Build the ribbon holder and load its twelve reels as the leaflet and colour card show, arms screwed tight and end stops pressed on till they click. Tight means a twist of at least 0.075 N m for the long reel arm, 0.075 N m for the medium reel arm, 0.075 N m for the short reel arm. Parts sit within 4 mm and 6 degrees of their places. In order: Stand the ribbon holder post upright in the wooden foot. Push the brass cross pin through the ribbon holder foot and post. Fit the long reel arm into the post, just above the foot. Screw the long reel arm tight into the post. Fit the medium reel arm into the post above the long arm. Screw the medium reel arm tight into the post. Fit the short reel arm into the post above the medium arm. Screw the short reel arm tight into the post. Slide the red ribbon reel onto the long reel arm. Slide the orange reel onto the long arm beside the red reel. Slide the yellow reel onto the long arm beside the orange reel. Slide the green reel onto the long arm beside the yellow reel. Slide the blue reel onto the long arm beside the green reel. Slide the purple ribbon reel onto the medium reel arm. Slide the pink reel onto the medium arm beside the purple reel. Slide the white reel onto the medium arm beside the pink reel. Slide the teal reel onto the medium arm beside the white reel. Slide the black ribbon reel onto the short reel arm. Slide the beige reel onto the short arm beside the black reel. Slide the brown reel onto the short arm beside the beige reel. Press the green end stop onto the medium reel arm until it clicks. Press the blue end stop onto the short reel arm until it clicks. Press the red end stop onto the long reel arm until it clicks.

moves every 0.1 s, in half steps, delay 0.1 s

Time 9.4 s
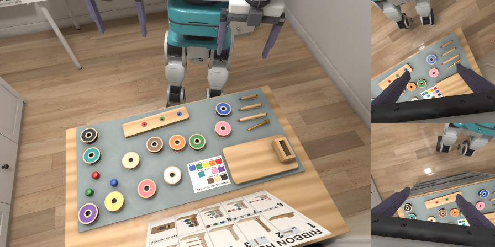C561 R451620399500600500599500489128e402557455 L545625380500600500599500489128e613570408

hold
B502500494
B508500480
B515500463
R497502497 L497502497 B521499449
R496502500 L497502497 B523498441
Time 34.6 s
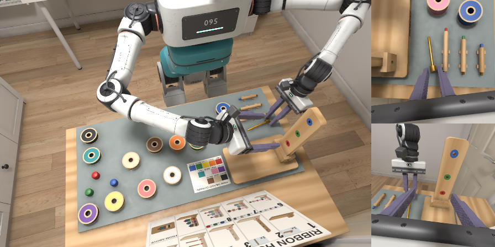C561 R569658330588542524526500404100e446640351 L587696360473596488459500591024e645612429

hold
L500502500
hold
hold
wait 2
L500478500
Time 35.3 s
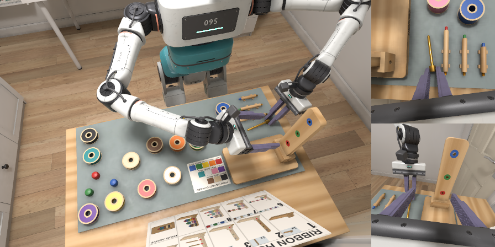C561 R569658330588542524526500404100e446640351 L587697360473596488459500591016e645613429

L498458501500496500500
L494452502500480504500e504482520
L492462506502462510500e507486527
L487480510505442517500e510494533
L484498513507426521500
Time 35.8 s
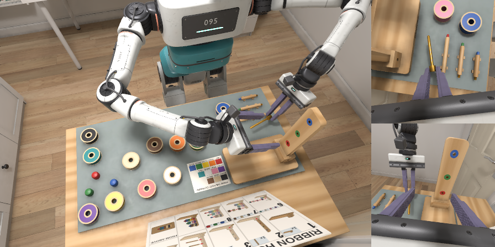C561 R569658330588542524526500404100e446640351 L585688361472594483441497581016e647609434

L481504512506416524500
L482506514506412524500
L482506514506410524500
L484504513506414524500e509526520
L487504510507426521500e508530509
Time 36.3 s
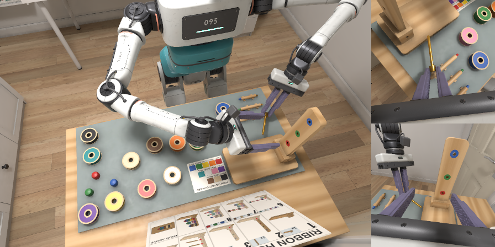C561 R569658330588542524526500404100e446640351 L581689365473590465404476514016e650613443

L494504502505440517500
L500502485503462512500
L504500474502482506500
L505500481
L501500493
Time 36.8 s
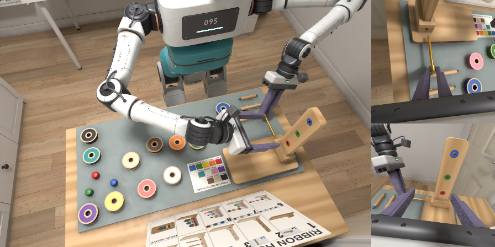C561 R569659330588542524526500404100e446640351 L580690362478588459409466476016e649615440

L499500498497500499500
L500500500
hold
L502498499
L502498495
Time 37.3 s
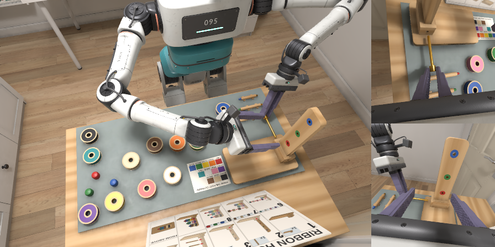C561 R569658330588542524526500404100e446640351 L580690362478588458409466476016e649615440

L504498489503498501500
L505498487
L504498485
L506500482
L506500482
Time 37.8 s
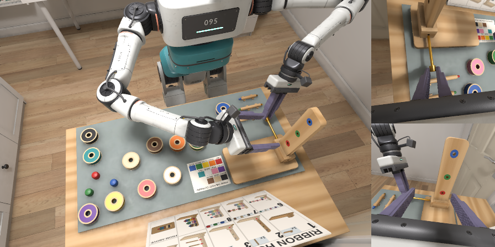C561 R569659330588542524526500404100e446640351 L581689359478588459409466475016e649614438

L506500482
L503500486
L502500490
hold
hold
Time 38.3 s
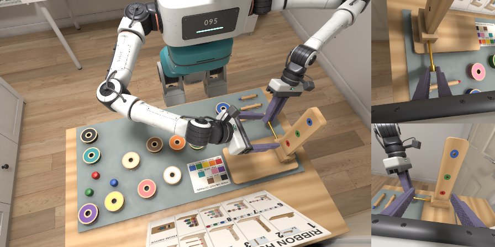C561 R569659330588542524526500404100e446640351 L582690355478588459409466475016e648614436

hold
L504498485
L509498470
L511500459
L512500456e488490472
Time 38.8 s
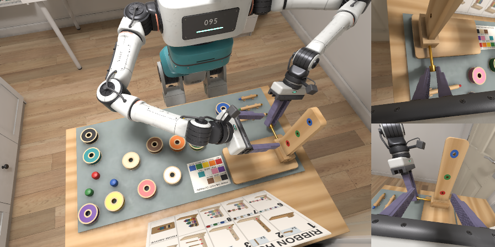C561 R569659330588542524526500404100e446640351 L584689350478589459409466475016e647614432

L513500455
L512500456
L509500466
L506498478
L505498487
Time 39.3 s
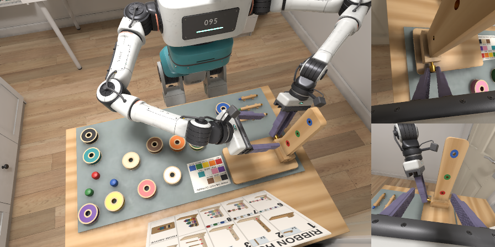C561 R569659330588542524526500404100e446640351 L586690340478589459409466475016e645613426

L503500492
L501500493
L500500496500500500510
L500500496500500500508
hold
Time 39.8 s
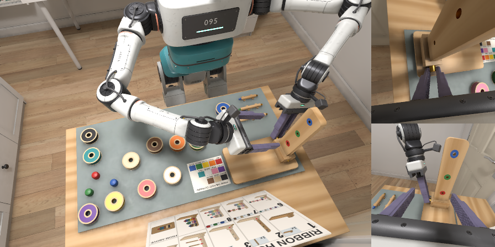C561 R569658330588542524526500404100e446640351 L587690338478589459409466475016e644613426

hold
hold
hold
hold
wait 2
L504484514
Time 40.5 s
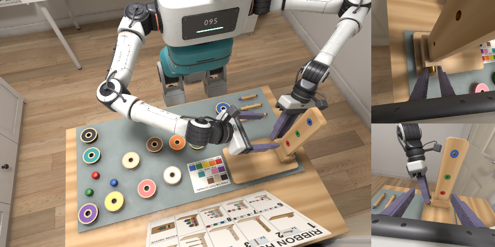C561 R569659330588542524526500404100e446640351 L587690338478588459409466475024e644613425

R501502502500500500492 L506466524497504499509
R503510518499500503500 L511450521491520499500
R509522535500500504472 L517444510486536497525
R515536555498500505500 L523446492479554496500
R515550572497500508468 L523448477472568497540e511532521
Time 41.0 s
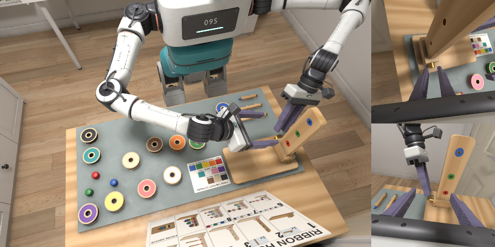C561 R571662335587544524526500404073e444640351 L590678341471585456406466496030e648614436

R518556582498500510500 L524450470470576496525e508552503
R519556585498500510481 L526450469469578494521e501560482
R521556585498500510500 L528450469467580494500e491550458
R519554581498500510500 L529450470465582495500e481524441
R514546568498500510493 L528452473467578494512
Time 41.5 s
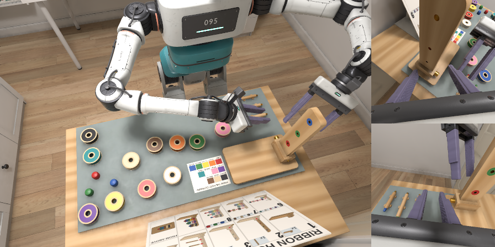C561 R576677357583552522526500403033e447637350 L597664334444575464429479567083e647626429

R510530548499500507500 L527456476470570496500
R505518528 L520466481476556495505
R503508512 L513476486483538496500
R500502504 L508486492490522498500
hold
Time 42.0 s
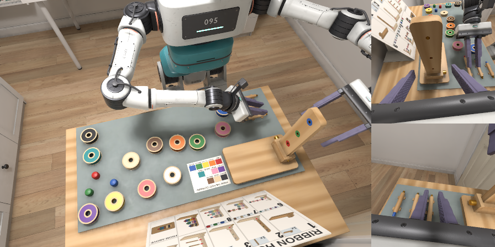C561 R578683367580555521526500403026e450634349 L602655329431570481472498596100e638624413

hold
hold
R499516498
R499532498
R498544501
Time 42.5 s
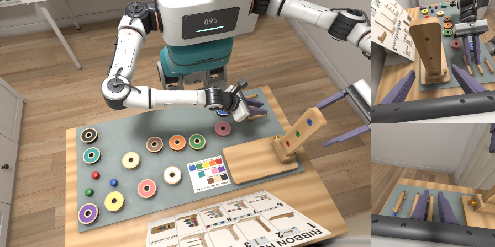C561 R578687367580556522526500403026e450636350 L603655328431571482474499597100e638624413

R498546501498500501500e507518501
R500538500e509512501
R499524498e503510501
R499512498e503506501
R498508501500500500474 L500500500
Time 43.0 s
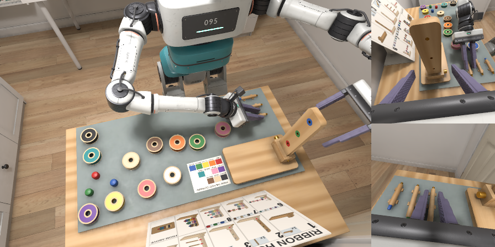C561 R578695366580556521526500403026e451640350 L603654328432571482474499597100e638624413

R500504500
hold
R500500500
hold
hold
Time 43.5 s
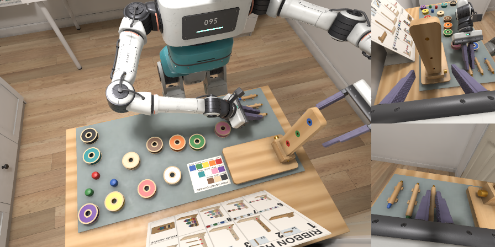C561 R578695367580556521526500403013e451640350 L603655328432571482474499597100e638624413

hold
hold
R500480496 L485498496498500505493
R499460487496500500500 L470498491496500511483
R495448457486500497500 L460498489496500515500
R491446423475500493500 L458498488494500518478
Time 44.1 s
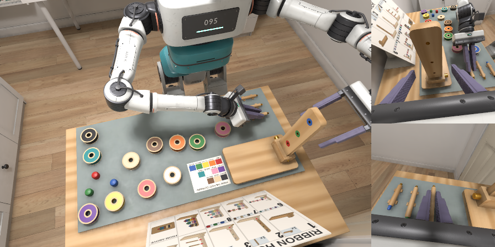C561 R577688362581556518526494404013e449636350 L597654327427565480474500597083e638627413

R488450401467500490500 L462496488494500516500
R487454388462500488500 L472496490497500512460
R488456385460500489500 L485498496499500507460
R489458387463500490500 L495500498499500503460
R492464399466502491500 L497502499498498501490
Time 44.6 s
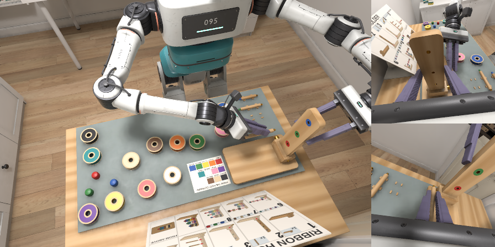C561 R574676333586552501524461411013e443636351 L591653325421558479474500597060e638630413

R498470418470502491500 L497500499500498500490
R513480455482500494500 L499500498501500502490
R526492485493500499500e522488495
R521498498e515484496
R507498501e504496498 Le504496505
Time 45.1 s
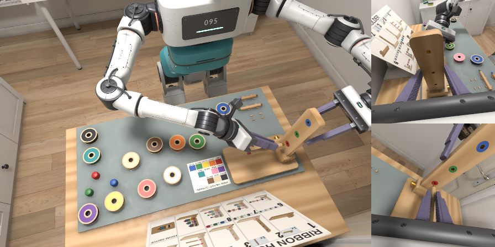C561 R577671322588548493522447418013e447635350 L591653325421558479474500597060e638630412

Re498502501
hold
L500502500500498500500
R504500500501500497500
R509502501
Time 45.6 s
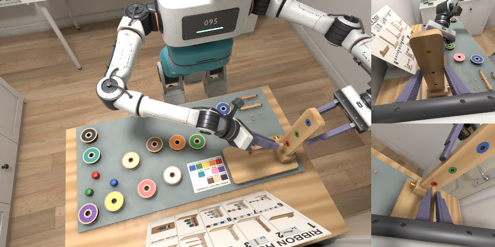C561 R577671322588547493522447418013e447636350 L591653325421558479474500597060e638630413

R510502502501502497500
R510502502
R511500504
R510498502
R509500501
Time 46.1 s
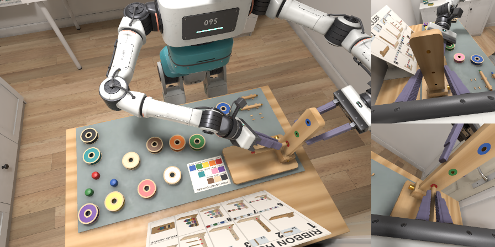C561 R580671323588546493521447418013e449636350 L591653325421557479474500597060e638630413

R508500503
hold
hold
R504500500514498503500
R504500498531498506500
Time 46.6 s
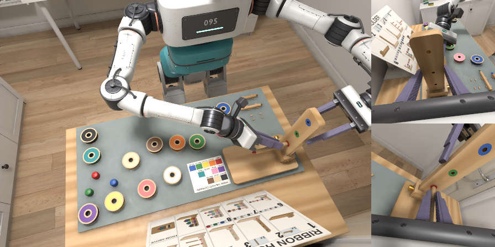C561 R580671323587549497523454414013e450636349 L591653325421557478474500597060e638630413

R504502498549500512500
R503502497564502516500
R505502496569500518500
R506502498564500518500
R504500498547502513500
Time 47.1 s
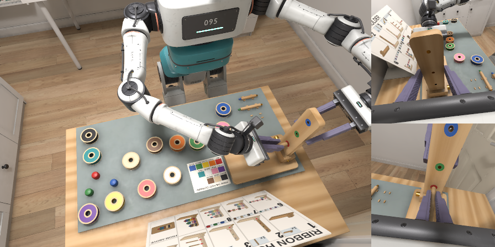C561 R581671322580554526527507404013e467637350 L591653325421557479474500597060e638630413

R504502500530502509510
R503502501515502504500
hold
R503500501
R502500499
